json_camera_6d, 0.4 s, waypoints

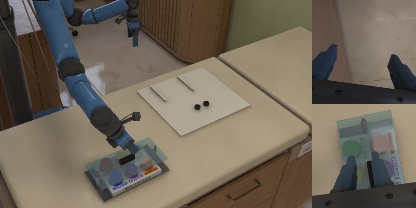R -87 156 1429, 38 51 77, 55 54 -63, 29. L -128 -356 2174, -4 77 63, -30 -61 73, 94. Base. Camera 1925, 4 -77 -63
{"right": {"position": [-0.087, 0.156, 1.429], "rotation": [0.740, -0.669, 0.070, 0.551, 0.544, -0.632], "gripper": 0.029}, "left": {"position": [-0.128, -0.356, 2.174], "rotation": [-0.952, 0.166, -0.258, -0.305, -0.614, 0.728], "gripper": 0.094}, "base": [0.000, 0.000, 0.000]}

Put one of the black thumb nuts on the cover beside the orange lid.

{"right": {"position": [-0.017, 0.105, 1.503], "rotation": [0.736, -0.673, 0.074, 0.559, 0.541, -0.628], "gripper": 0.041}, "left": {"position": [-0.128, -0.356, 2.174], "rotation": [-0.952, 0.165, -0.259, -0.305, -0.614, 0.729], "gripper": 0.094}, "base": [0.000, 0.000, 0.000]}
